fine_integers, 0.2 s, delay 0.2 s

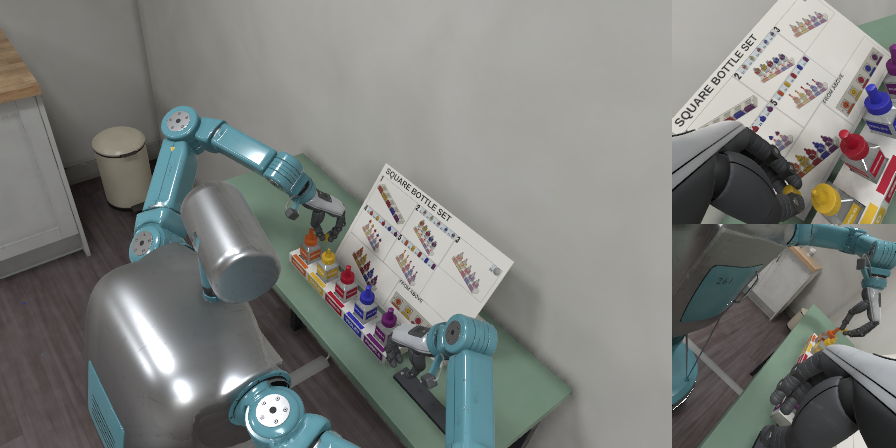R 390 -242 151, 0 0 -100, -3 100 0, 21, tips 15 29 124, 24 65 125, 7 65 126. L 477 141 162, 0 0 -100, -94 34 0, 4, tips 15 -36 124, 24 -54 125, 6 -56 125. Base. Camera -148 -657 1092, 47 58 -66, 81 -59 6
39008,-24163,15129,-471,31407,75,2149,1506,2874,12391,2360,6512,12539,652,6534,12568,47747,14104,16182,18065,-25690,-78,359,1549,-3609,12378,2356,-5363,12511,620,-5573,12473,0,0,0

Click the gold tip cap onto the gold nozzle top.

39019,-24142,15119,-468,31410,86,2162,1517,2935,12394,2362,6507,12541,649,6528,12571,47664,12864,14726,18036,-25680,-14,0,1560,-4543,12085,2247,-4902,12334,602,-5171,12282,-2,1,1
